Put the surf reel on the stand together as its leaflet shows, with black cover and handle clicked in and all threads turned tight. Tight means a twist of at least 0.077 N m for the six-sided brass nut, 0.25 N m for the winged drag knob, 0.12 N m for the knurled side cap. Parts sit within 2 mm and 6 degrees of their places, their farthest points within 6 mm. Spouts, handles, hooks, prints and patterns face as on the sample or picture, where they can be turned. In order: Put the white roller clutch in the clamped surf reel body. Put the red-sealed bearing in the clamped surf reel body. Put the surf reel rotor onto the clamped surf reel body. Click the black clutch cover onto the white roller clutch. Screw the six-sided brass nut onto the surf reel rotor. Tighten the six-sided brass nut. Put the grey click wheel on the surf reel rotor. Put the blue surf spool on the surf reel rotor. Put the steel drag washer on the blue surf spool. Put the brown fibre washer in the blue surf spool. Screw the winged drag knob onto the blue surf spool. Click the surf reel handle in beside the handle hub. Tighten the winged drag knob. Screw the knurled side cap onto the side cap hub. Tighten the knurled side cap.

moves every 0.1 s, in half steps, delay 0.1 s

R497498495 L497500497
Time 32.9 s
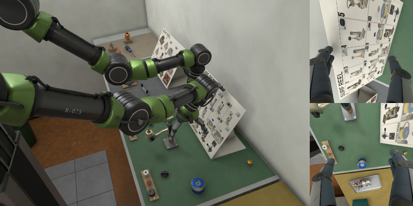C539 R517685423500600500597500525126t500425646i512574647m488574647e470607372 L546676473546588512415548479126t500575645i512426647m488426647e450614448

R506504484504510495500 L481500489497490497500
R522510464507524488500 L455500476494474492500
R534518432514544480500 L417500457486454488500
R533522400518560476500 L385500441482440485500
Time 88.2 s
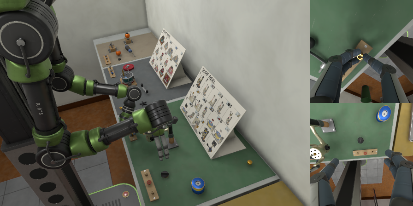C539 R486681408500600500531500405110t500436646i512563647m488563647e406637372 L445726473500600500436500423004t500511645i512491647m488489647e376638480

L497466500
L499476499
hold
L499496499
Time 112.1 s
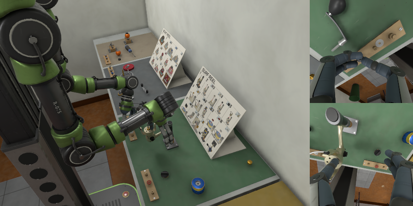C539 R486695434500600500560500420111t500435645i512563647m488563647e422638375 L442727494500600500455500410001t500508628i512494630m488486631e377638475

R485504505
R480504506
R485504505t500488496
R492504500
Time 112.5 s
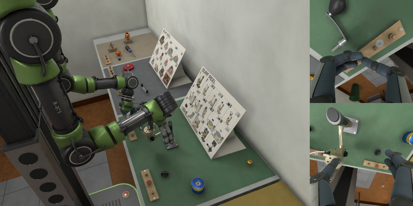C539 R486695435500600501560500420109t500437646i512563647m488563647e421638374 L442727494500600500455500411001t500508628i512494630m488486631e377638475

R494504500
Rt500486495
R493504502
hold
Rt500487496
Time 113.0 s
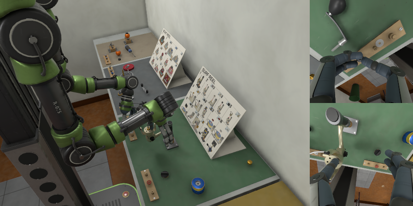C539 R486695435500600500560500420111t500435645i512563647m488563647e422638375 L442727494500600500455500410001t500508628i512494630m488486631e377638475

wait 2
R493502502
R497502500
R500502500t500488497
R497502494t500489497
R490502487t500491497
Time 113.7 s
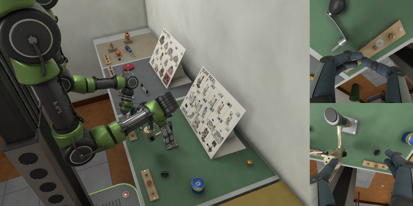C539 R487695434500600500561500420114t500432645i512563647m488563647e422638375 L442727494500600500455500410001t500508628i512494630m488486631e377638475

R480502481
R470500479t500494498
R466500484t500496498
R465500494t500498499
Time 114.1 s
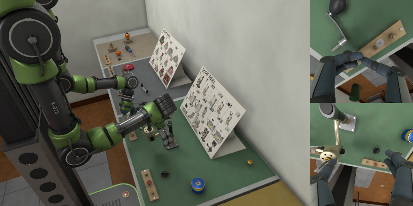C539 R484695431500600500560500420116t500430644i512563647m488563647e418638373 L442727495500600500455500410001t500508628i512494630m488486631e377638475

R465500505t500499499
R469500515t500505502
R476500516t500507502
Rt500506502
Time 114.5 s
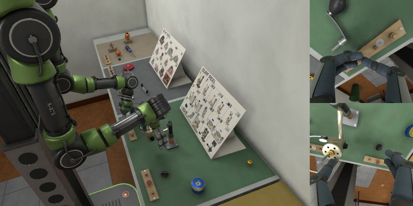C539 R478695433500600500561500421114t500432645i512563647m488563647e416638371 L442727495500600500455500410001t500508628i512494630m488486631e377638475

Rt500504501
hold
hold
R519502510501468499500
R537504516501440499500
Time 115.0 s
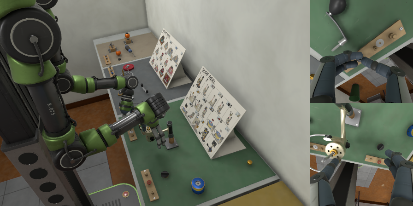C539 R478695433500600500561500421110t500436646i512563647m488563647e416638370 L442727495500600500455500410001t500508628i512494630m488486631e377638475

R539502520501442499500
R524502515501466501500
R510502513
R503502514
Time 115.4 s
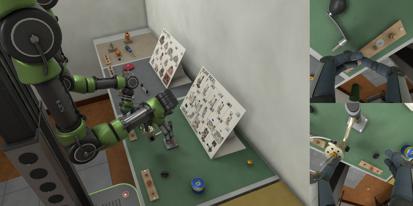C539 R484696436500600501581501441110t500436646i512563647m488563647e425638377 L442727495500600500455500411001t500508628i512494630m488485631e377638475

R505502518
R505502524499500499500
R508504527
R508504527
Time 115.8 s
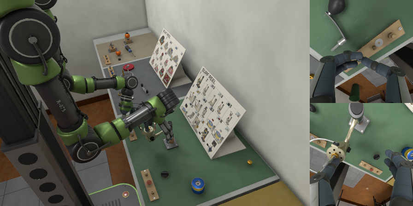C539 R484696438499600500582501443107t500439646i512563647m488563647e427638378 L441727494500600500455500411001t500508628i512494630m488486631e377638475

R506504525t500496499
R505504524501508496500t500494499
R502504524
R502504524t500492499
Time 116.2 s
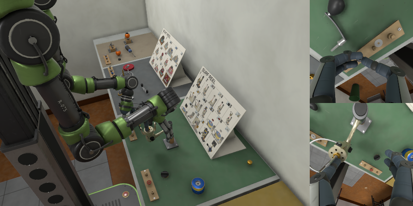C539 R483696438498600500584502445105t500441646i512563647m488563647e428638379 L442727494500600500455500411001t500508628i512494630m488486631e377638475

Rt500490498
R503508517t500492498
Rt500499500
Rt500502501
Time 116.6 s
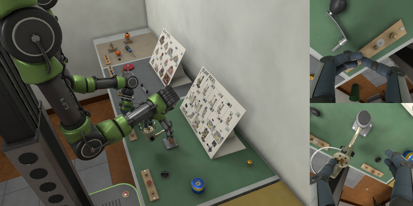C539 R484696443499600500582501443115t500431644i512563647m488563647e428638380 L442727495500600500456500410001t500508628i512494630m488486631e377638475

Rt500504501
Rt500505501
Rt500505501
R499502499500502500500t500505501
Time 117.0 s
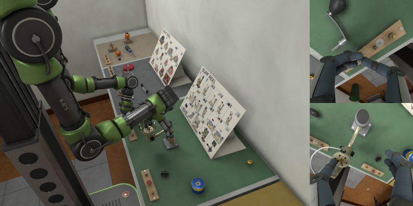C539 R484696442500600500581500441113t500433645i512563647m488563647e428638379 L441727495500600500455500410001t500508628i512494630m488486631e377638475

R498500493500510500500t500506501
R497500489500520500500
R497498483500528500500t500506501
R495498482500530500500
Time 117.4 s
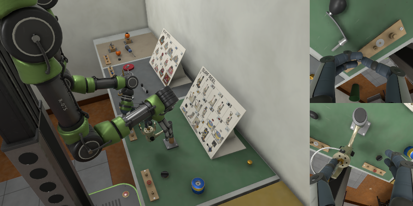C539 R483696441500600500577500436113t500433645i512563647m488563647e427638378 L442727495500600500455500410001t500508628i512494630m488486631e377638475

R495498482500532500500t500507502
R497500483501534499500t500508502
R495500482501536499500t500509503
R495500482500538500500t500510503
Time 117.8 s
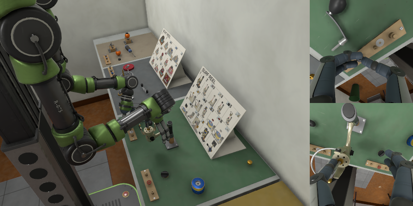C539 R482696439500600501562500421114t500432644i512563647m488563647e421638374 L442727495500600500455500410001t500508628i512494630m488486631e377638475

R493502482500536500500t500511503
R493504482500534500500
R490504482500532500500t500510502
R487504482500530500500
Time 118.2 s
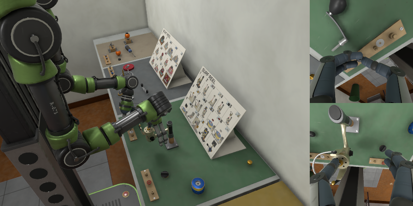C539 R482695437500600501544501410109t500437646i512563647m488563647e417638371 L442727495500600500455500411001t500508628i512494630m488486631e377638475

R487504482499528499500
R490506485499520499500t500504501
R495506485t500502501
R497504483t500501501
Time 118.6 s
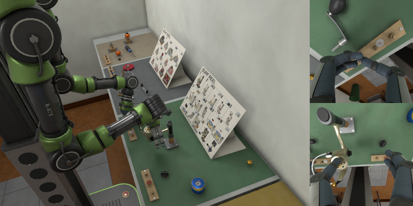C539 R481695435500600501531501405106t500440647i512563647m488563647e413638369 L442727495500600500455500411001t500508628i512494630m488486631e377638475

R495504482497500500500t500501500
R490502485
R486502489t500499499
R481502493t500498499
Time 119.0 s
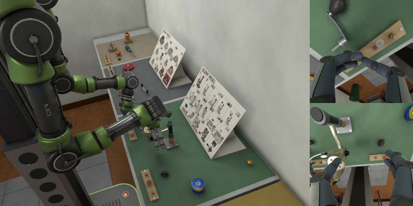C539 R481696433501600501530501405106t500440647i512563647m488563647e412637368 L442727495500600500455500411001t500508628i512494630m488486631e377638475

R477502495t500497499
R473502496
R470502496t500496499
R466502498t500494499
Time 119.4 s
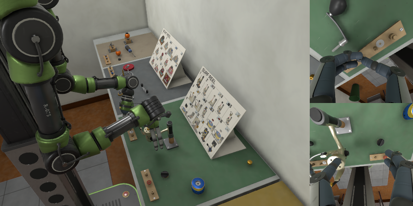C539 R480695433502600501527500404105t500441646i512563647m488563647e410637367 L442727495500600500455500411001t500508628i512494630m488486631e377638475

R496500499500498500500t500493499
Rt500492498
Rt500490498
R497500500t500492498 L497500500
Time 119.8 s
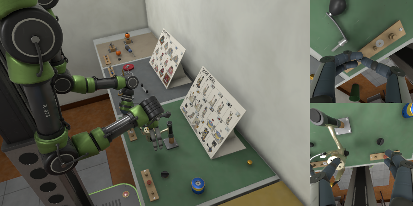C539 R480695432503600501526500403108t500438646i512563647m488563647e410637367 L441727494500600500455500410001t500508628i512494630m488486631e377637475

hold
hold
R499502499500496503500t500493498
R500502497500496506500
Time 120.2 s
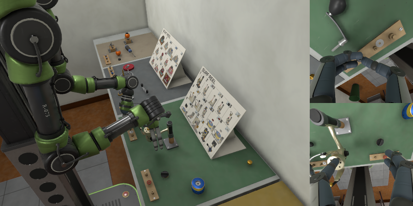C539 R480695432502600501527500404111t500435645i512563647m488563647e410637367 L442727495500600500455500411001t500508628i512494630m488486631e377638475

R503502494
R503502494499496504500
R503502489499488501500t500498499
R498502484500480500500t500501500
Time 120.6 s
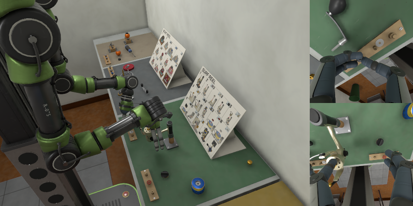C539 R481695432499600500529500404116t500431644i512563647m488563647e412637369 L442727495500600500455500410001t500508628i512494630m488486631e377638475

R493502482500472500500
R483502486501468501500t500503501
R477502495500466500500t500504501
R480498506500466500500t500504501
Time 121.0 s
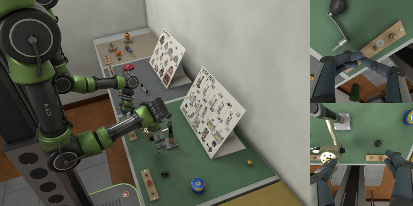C539 R480696429499600501545501410113t500433645i512563647m488563647e412638369 L442727495500600500455500410001t500508628i512494630m488486631e377638475

R485500519500468500500
R491500527500470500500
R496500521500478500500
R496500510
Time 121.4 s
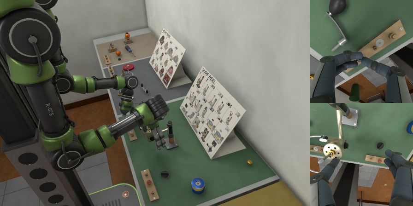C539 R478696433500600500560500420110t500436645i512563647m488563647e415638370 L442727495500600500455500410001t500508628i512494630m488486631e377638475

hold
hold
hold
hold
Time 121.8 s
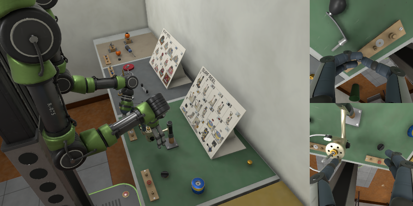C539 R478695433499600500561500421110t500436645i512563647m488563647e416638371 L442727495500600500455500410001t500508628i512494630m488486631e377638475

R520502508500468500500
R537504516500442500500
R539502518500442500500
R523502514500466500500
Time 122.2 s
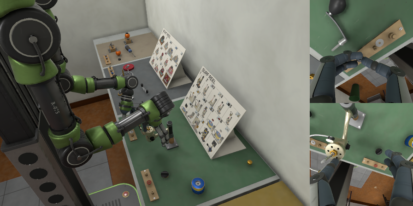C539 R483696435500600500578500437110t500436645i512563647m488563647e423638376 L442727495500600500455500410001t500508628i512494630m488486631e377638475

R509502514
R503502514
R503502520
R506502523
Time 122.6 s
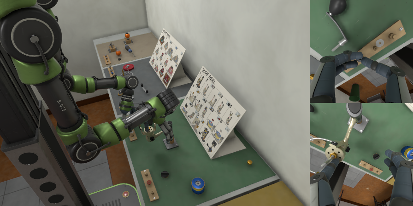C539 R484696437499600500581501442109t500437646i512563647m488563647e426638378 L442727494500600500455500411001t500508628i512494630m488486631e377638475

R508502527
R508504527t500497500
R506504525
R503504525t500494499
